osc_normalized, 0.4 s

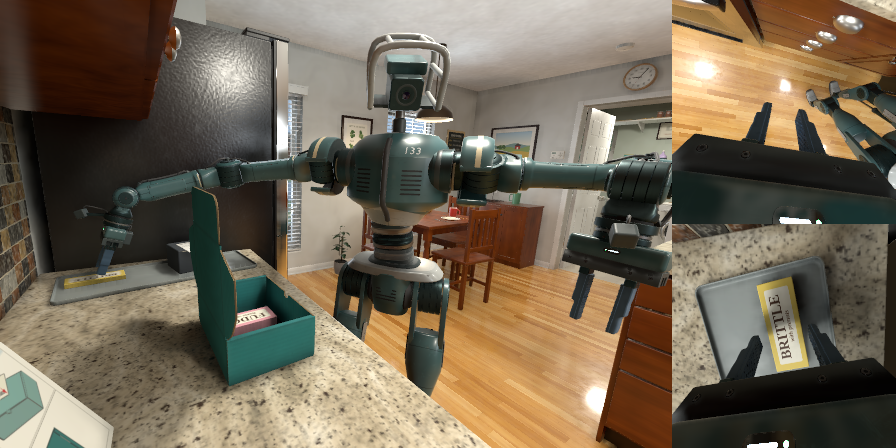R 448 -726 958, 31 -16 -94, -45 -89 0, 65. L 371 403 1049, 9 -12 -99, -54 -84 5, 34. Base. Camera 928 211 1266, -90 -40 -19, -41 91 3

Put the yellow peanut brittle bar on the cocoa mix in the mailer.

[0.029, -0.015, -0.130, 0.000, 0.000, 0.000, -0.18, 0.000, 0.000, 0.000, 0.000, 0.000, 0.000, 0.37, 0.000, 0.000, 0.000]
